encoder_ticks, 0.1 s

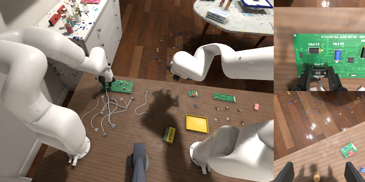R joints 59 -15 -36 147 -57 39 95, 470 -223 160, 44 -24 -87, -49 -87 0, 89. L joints 12 8 1 141 0 31 8, 462 240 50, 0 0 -100, -9 -100 0, 34. Camera -89 4 796, 56 3 -83, 6 -100 0
2715,1877,1636,3723,1403,2490,3127,89,2184,2141,2056,3651,2047,2399,2136,34

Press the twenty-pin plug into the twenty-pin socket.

2715,1877,1636,3723,1403,2490,3127,89,2184,2142,2056,3652,2047,2398,2136,35
